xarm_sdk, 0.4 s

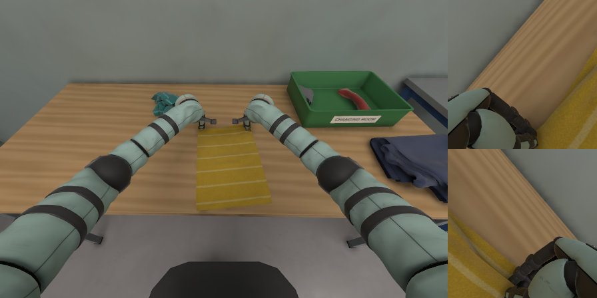R 686 -100 20, 0 0 -100, 100 3 0, 0, tips 14 30 104, 19 42 105, 5 42 104. L 686 94 19, 0 0 -100, -100 4 0, 0, tips 13 -35 104, 17 -42 105, 4 -42 104. Base. Head 0 43. Camera 154 0 541, 62 0 -79, 0 -100 0
right.set_servo_cartesian([685.6, -99.6, 20.3, 179.8, -0.1, 91.7])
right.set_gripper_position(0)
right.move_thumb(13.7, 30.1, 103.8)
right.move_index(18.7, 42.3, 104.9)
right.move_middle(4.6, 42.3, 104.2)
left.set_servo_cartesian([686.1, 94.3, 18.9, -179.9, -0.1, -92.3])
left.set_gripper_position(0)
left.move_thumb(13.4, -34.9, 104.0)
left.move_index(17.4, -42.0, 105.2)
left.move_middle(4.2, -42.1, 104.2)
base.move(0.0, 0.0, 0.0)
head.move(0.0, 43.1)

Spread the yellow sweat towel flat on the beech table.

right.set_servo_cartesian([685.5, -99.7, 20.4, 179.8, -0.1, 91.7])
right.set_gripper_position(374)
right.move_thumb(12.7, 15.1, 104.8)
right.move_index(17.7, 63.3, 104.9)
right.move_middle(3.6, 63.3, 105.2)
left.set_servo_cartesian([686.1, 94.4, 18.8, -179.9, -0.1, -92.3])
left.set_gripper_position(377)
left.move_thumb(12.2, -14.7, 103.9)
left.move_index(17.4, -62.7, 105.7)
left.move_middle(3.8, -62.8, 105.4)
base.move(-0.1, 0.0, 0.0)
